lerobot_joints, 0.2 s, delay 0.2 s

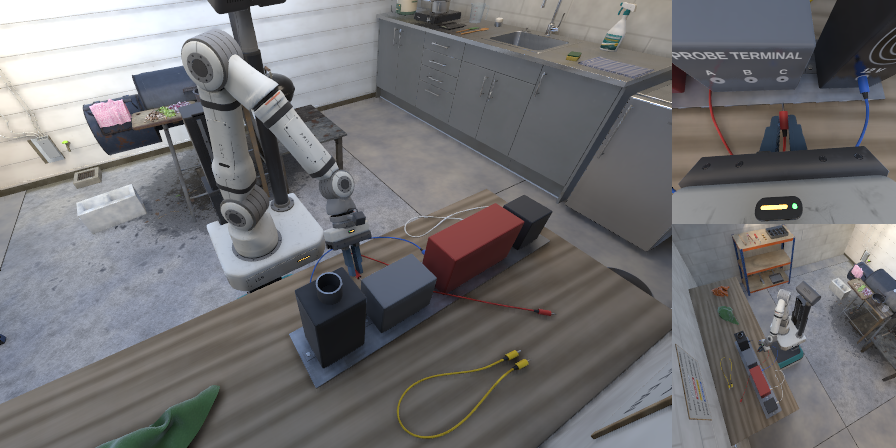R joints -42 0 143 -64 31 94, 400 171 956, 56 -11 -82, 1 -99 14, 12. Torso joints 441. Base. Camera 817 -99 1596, -64 34 -69, 50 86 -4
{"j1.pos": -42.4, "j2.pos": -0.1, "j3.pos": 142.9, "j4.pos": -64.0, "j5.pos": 30.8, "j6.pos": 94.4, "grip.pos": 11, "t1.pos": 440.7, "forward.pos": 0.0, "left.pos": 0.0, "turn_left.pos": 0.0}

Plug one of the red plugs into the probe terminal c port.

{"j1.pos": -39.7, "j2.pos": 0.7, "j3.pos": 140.4, "j4.pos": -63.2, "j5.pos": 30.0, "j6.pos": 90.9, "grip.pos": 0, "t1.pos": 440.7, "forward.pos": 0.0, "left.pos": 0.0, "turn_left.pos": 0.0}
